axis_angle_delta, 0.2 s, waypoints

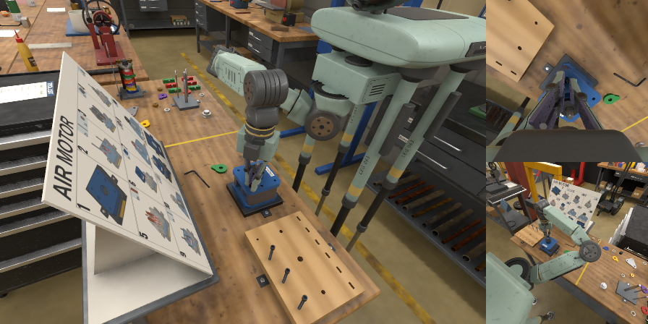R 554 121 84, 1 0 -100, 63 -77 0, 8. Base. Camera 812 504 524, -39 -66 -64, -89 46 7

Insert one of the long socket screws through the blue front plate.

position: -0.1 0.3 -0.2; rotation: 0.00 0.01 -1.00 28.6; gripper: 0.5
